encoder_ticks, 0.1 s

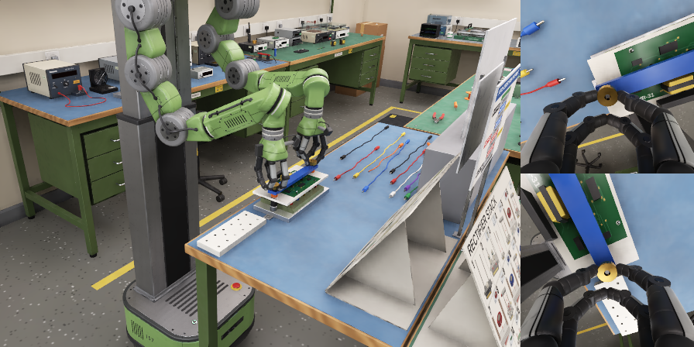R joints -19 0 15 102 109 160 152, 425 -74 901, 0 1 -100, 92 -39 0, 22, tips 18 -18 146, 18 19 146, -18 5 141, -18 -5 141. L joints -5 -39 80 60 136 126 -152, 414 167 900, -1 0 -100, -38 -92 0, 22, tips 19 19 146, 18 -19 146, -18 -5 141, -18 5 141. Torso joints 781. Base. Camera 1042 -1012 1472, -52 74 -43, 81 58 3
1827,2045,2220,3214,3294,3873,3773,22,18,-18,146,18,19,146,-18,5,141,-18,-5,141,1987,1600,2953,2736,3592,3479,324,22,19,19,146,18,-19,146,-18,-5,141,-18,5,141,781,0,0,2048

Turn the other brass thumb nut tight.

1829,2041,2223,3215,3289,3875,3771,8,18,-11,144,17,8,143,-18,-1,139,-18,1,139,1987,1601,2954,2736,3590,3480,325,8,19,12,144,18,-8,143,-18,1,139,-18,-1,139,781,0,0,2048
